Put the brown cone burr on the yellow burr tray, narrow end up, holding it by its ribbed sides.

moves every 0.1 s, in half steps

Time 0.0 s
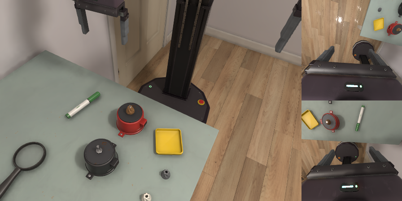C551 R467592381500600500407500536110e435504447 L575564332500600500407500536110e616493395

R501498503500500500460 L500498504
R506504494496494500460
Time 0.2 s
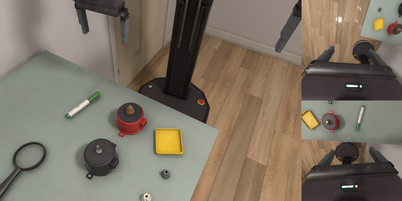C551 R468592381500600500406500535110e435504446 L575564332500600500407500536110e616493395

R511514479490486502460
R518522466486478501500
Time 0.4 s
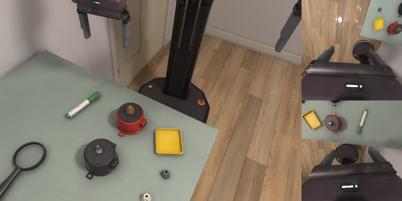C551 R469594377499600496404501529098e436504445 L575564332500600500407500536110e616493395

R524528458483474502460
R527532453483472502460
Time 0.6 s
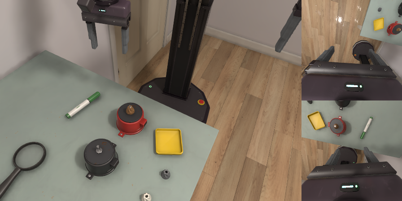C551 R472597372499599489402501518069e437506443 L575564332500600500407500536110e616493395

R530536448481472501500
R533542441481474501500
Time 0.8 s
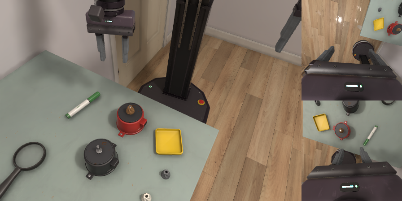C551 R476602366500598482400502508050e438508440 L575564332500600500407500536110e616493395

R538550436483474502500e531526453
R539554435486478501500e538530450
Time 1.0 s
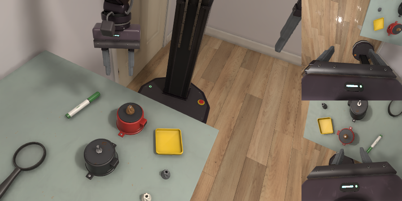C551 R480608358501597477400501498050e441511435 L575564332500600500407500536110e616493395

R536556440488484501500e537536452
R529550454491490500500
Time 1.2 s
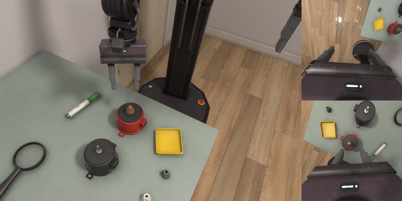C551 R484614352502597474400500492050e445514430 L575564332500600500407500536110e616493395

R519540467
R509528482497500501500 L498498504
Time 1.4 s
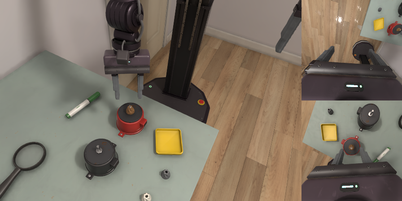C551 R486618348502596473400500492050e448518426 L575564332500600500407500536110e616493395

R505514496
R500504500
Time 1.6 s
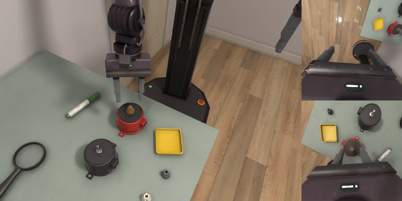C551 R486619348502596473400500492050e449519425 L575564332500600500407500536110e616493395

R499500502
hold
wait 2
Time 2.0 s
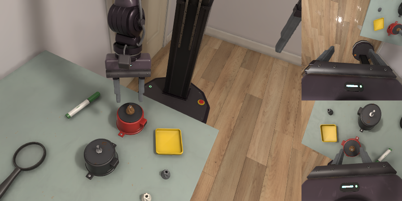C551 R486620348502596472400500492050e449519425 L575564332500600500407500536110e616493395

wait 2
R497496505
hold
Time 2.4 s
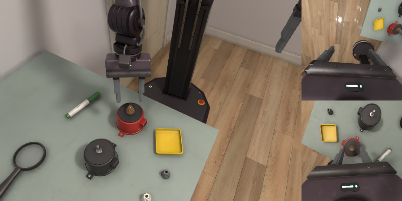C551 R486619348502596472400500492050e449519425 L575564332500600500407500536110e616493395

hold
R498502504
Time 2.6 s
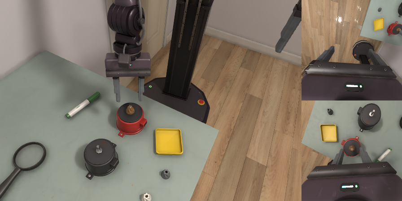C551 R486619348502596472400500492050e449519425 L575564332500600500407500536110e616493395

R498514504
R500528504
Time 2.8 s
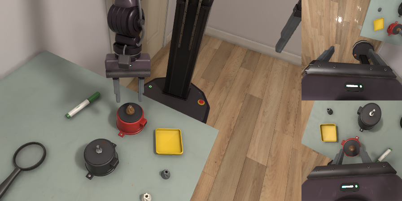C551 R486621348502596472400500492050e449520425 L575564332500600500407500536110e616493395

R500538504
R498540504
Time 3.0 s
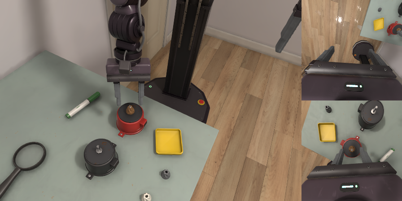C551 R486625348502596472400500492050e449523424 L575564332500600500407500536110e616493395

R499534502
R501526503e509514491
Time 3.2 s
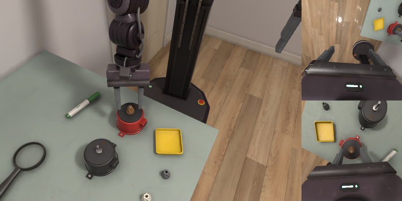C551 R486629348502596473400500492050e449525423 L575564332500600500407500536110e616493395

R500518504 L500498504
R498512504
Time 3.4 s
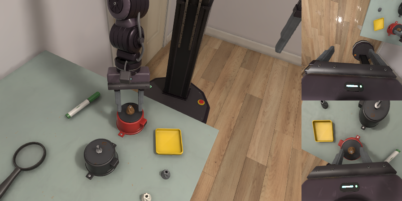C551 R486632348502596473400500492050e450526423 L575564332500600500407500536110e616493395

R499506502
hold
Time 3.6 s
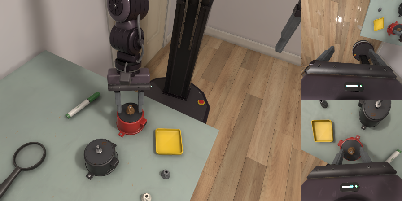C551 R486633348502596472400500492050e450527422 L575564332500600500407500536110e616493395

hold
R498498504500500500466
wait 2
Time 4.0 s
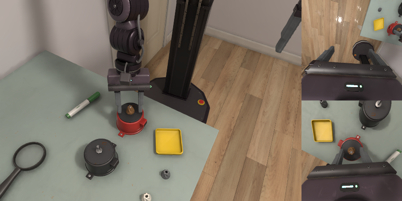C551 R486633348502596473400500492050e450527422 L575564332500600500407500536110e616493395

hold
hold
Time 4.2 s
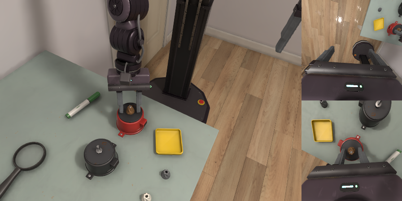C551 R486633348502596473400500492032e450527422 L575564332500600500407500536110e616493395

hold
hold
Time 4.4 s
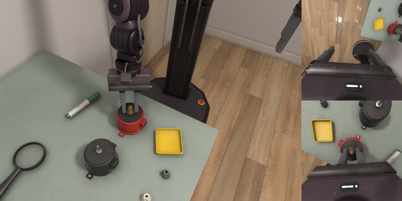C551 R486633348502596473400500492025e450527422 L575564332500600500407500536110e616493395

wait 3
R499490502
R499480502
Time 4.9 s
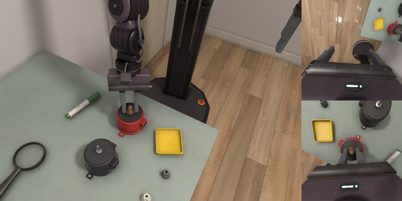C551 R486632348502596473400500492025e450526422 L575564332500600500407500536110e616493395

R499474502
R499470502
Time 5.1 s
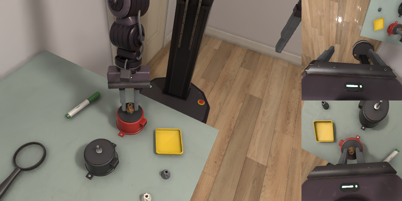C551 R486629348502596472400500492025e449525423 L575564332500600500407500536110e616493395

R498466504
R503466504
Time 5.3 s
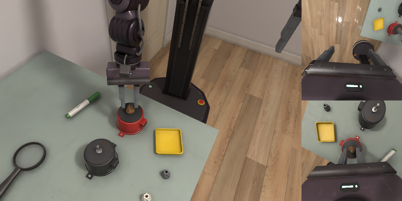C551 R486626348502596472400500492026e449523424 L575564332500600500407500536110e616493395

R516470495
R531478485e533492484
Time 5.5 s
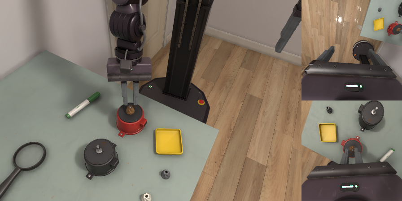C551 R487622348502596472400500492016e450522424 L575564332500600500407500536110e616493395

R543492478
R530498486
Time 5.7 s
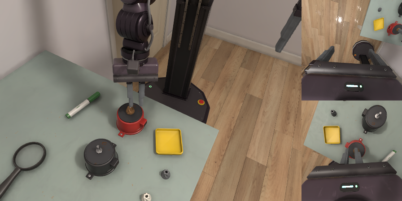C551 R492621345502596472400500492016e454521421 L575564332500600500407500536110e616493395

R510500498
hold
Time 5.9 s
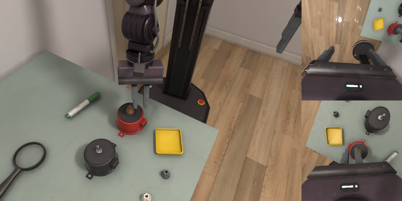C551 R494621344502596473400500492016e455522421 L575564331500600500407500536110e616493395

hold
R485498510500500500534
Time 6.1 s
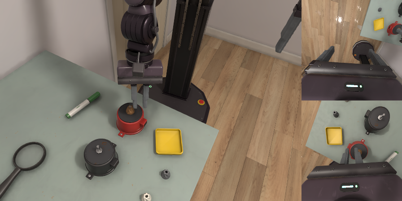C551 R493621344502596473400500492016e455522421 L575564332500600500407500536110e616493395

R474498516
R467500519
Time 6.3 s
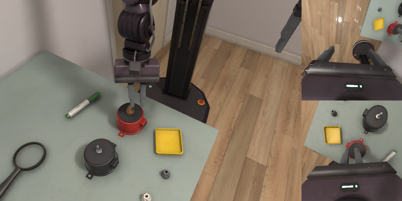C551 R491621346502596473400500492016e453521422 L575564332500600500407500536110e616493395

R469500520
R479498514
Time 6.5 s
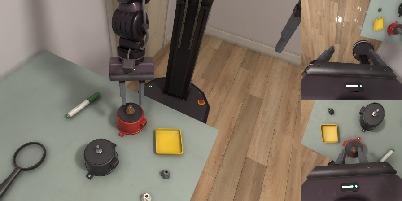C551 R487622348502596473400500492043e450521424 L575564332500600500407500536110e616493395

R487498507
hold
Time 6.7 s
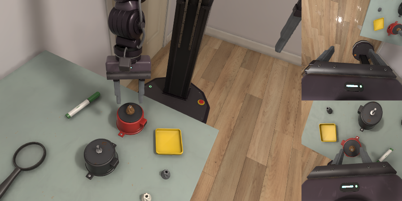C551 R486621348502596473400500492050e449521425 L575564332500600500407500536110e616493395

hold
hold
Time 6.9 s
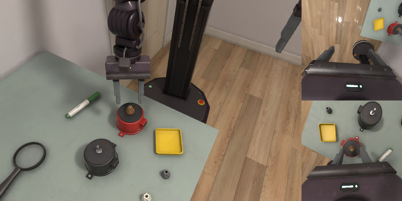C551 R486622348502596473400500492050e449521425 L575564332500600500407500536110e616493395

hold
R500518504
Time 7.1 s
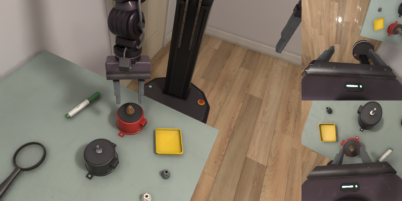C551 R486622348502596473400500492050e449521425 L575564332500600500407500536110e616493395

R501538503
R501544503e509526487
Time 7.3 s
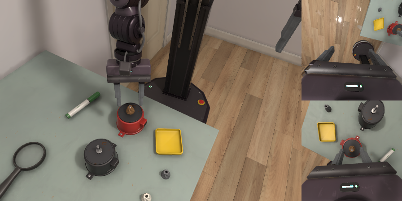C551 R486626348502596473400500492050e449523424 L575564332500600500407500536110e616493395

R500538500498500499500e510518489
R501528503e506518492
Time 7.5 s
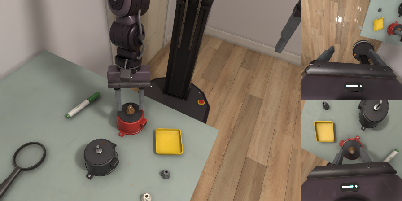C551 R486630348502596473400500492050e450525423 L575564331500600500407500536110e616493395

R498518504 L500498504
hold
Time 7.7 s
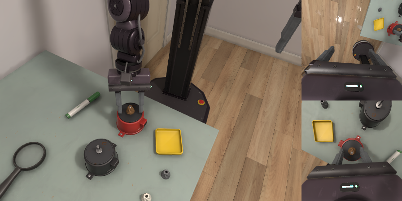C551 R486633348502596472400500492050e450527422 L575564332500600500407500536110e616493395

hold
R499498502500500500466
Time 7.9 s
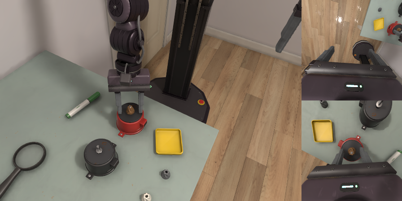C551 R486633348502596472400500492050e450527422 L575564332500600500407500536110e616493395

hold
hold
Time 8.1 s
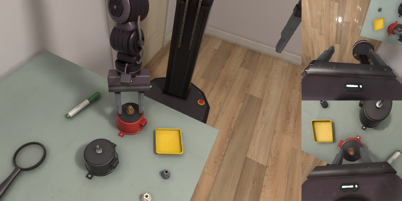C551 R486633348502596473400500492050e450527422 L575564332500600500407500536110e616493395

hold
hold
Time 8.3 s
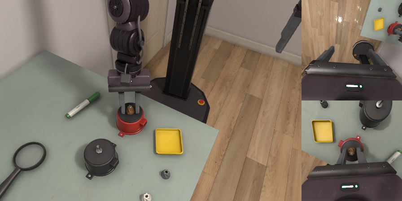C551 R486633348502596473400500492026e450527422 L575564332500600500407500536110e616493395

hold
hold
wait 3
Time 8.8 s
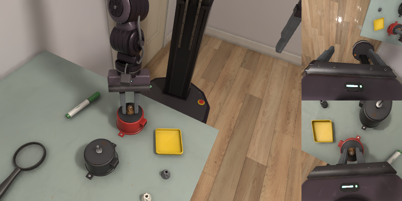C551 R486633348502596472400500492025e450527422 L575564332500600500407500536110e616493395

R498490504
R498480504
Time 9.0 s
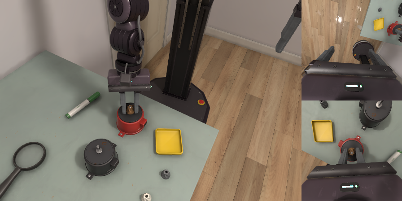C551 R486632348502596472400500492025e450527422 L575564332500600500407500536110e616493395

R498474504
R498472504
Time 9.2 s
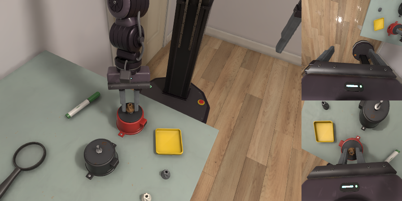C551 R486630348502596472400500492025e450525423 L575564332500600500407500536110e616493395

R498468504
R501466503
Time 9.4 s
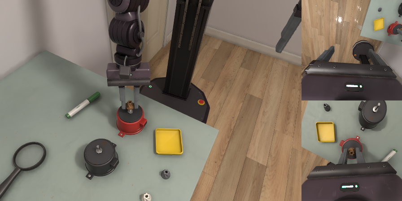C551 R486626348502596472400500492025e449523424 L575564332500600500407500536110e616493395

R514470494
R533476484
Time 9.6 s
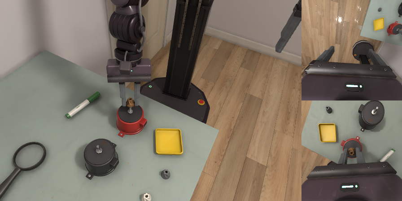C551 R487623347503596472400500492025e450522424 L575564332500600500407500536110e616493395

R552490473e551504472
R568504466e569514464
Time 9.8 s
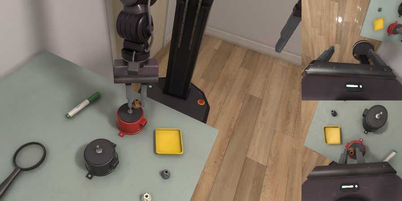C551 R493622344502596473400500492025e455522421 L575564332500600500407500536110e616493395

R575518460
R575528460
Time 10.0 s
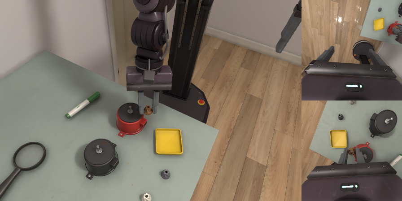C551 R501624339502596473400500492025e463525417 L575564332500600500407500536110e616493395

R566540465e572562470
R556552471e571572476
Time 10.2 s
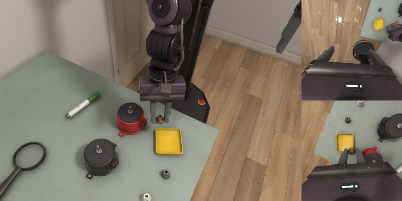C551 R509628335502596473400500492025e471531413 L575564331500600500407500536110e616493395

R538556479e556570484
R522552489e540562492
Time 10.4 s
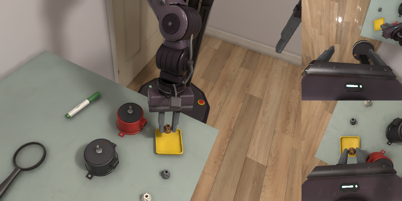C551 R514635332502596473400500492025e478539412 L575564332500600500407500536110e616493395

R508540497
R503528504
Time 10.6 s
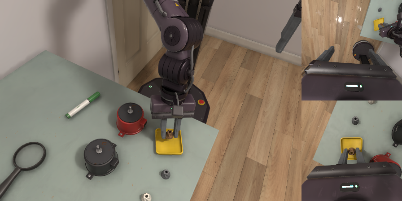C551 R515640331502596473400500492025e480543411 L575564332500600500407500536110e616493395

R498512504
hold
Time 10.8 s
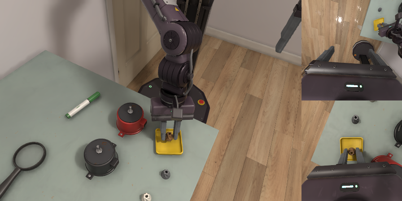C551 R515642331502596472400500492025e480544411 L575564332500600500407500536110e616493395

hold
hold
R500508504
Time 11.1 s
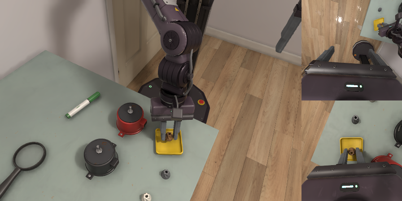C551 R515642331502596472400500492025e480544411 L575564332500600500407500536110e616493395

R498516504
R498518504
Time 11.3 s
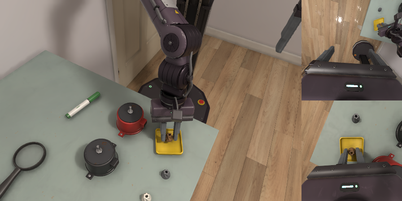C551 R516644331502596473400500492025e481546411 L575564332500600500407500536110e616493395

R498514504
R498510504
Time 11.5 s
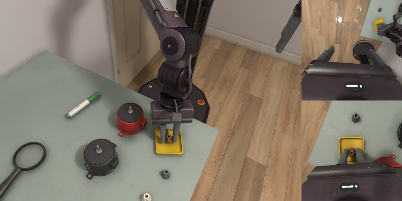C551 R516646331502596473400500492025e482547411 L575564332500600500407500536110e616493395

R498506504
hold
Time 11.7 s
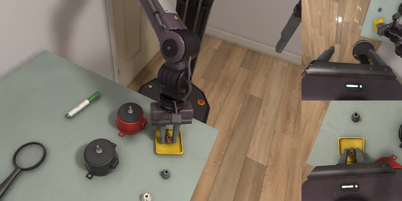C551 R515647331502596473400500492025e482548411 L575564332500600500407500536110e616493395

hold
hold
R498498504500500500513
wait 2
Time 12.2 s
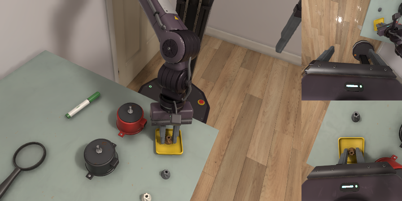C551 R515647331502596473400500492025e482548411 L575564332500600500407500536110e616493395

hold
hold
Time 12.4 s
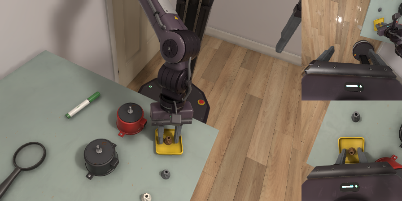C551 R515647331502596473400500492038e482548411 L575564332500600500407500536110e616493395

hold
R498486504
